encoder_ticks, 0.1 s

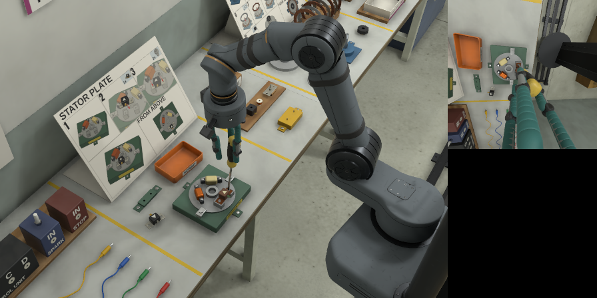R joints -1 -18 17 110 -21 65 36, 512 87 203, -4 -6 -100, -56 -83 7, 38. Torso joints 770. Base. Camera -127 826 1274, 45 -51 -73, -74 -67 1
2039,1848,2243,3304,1813,2791,2463,38,770,0,0,2048

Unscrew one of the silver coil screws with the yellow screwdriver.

2068,1790,2234,3324,1807,2758,2196,22,770,0,0,2048
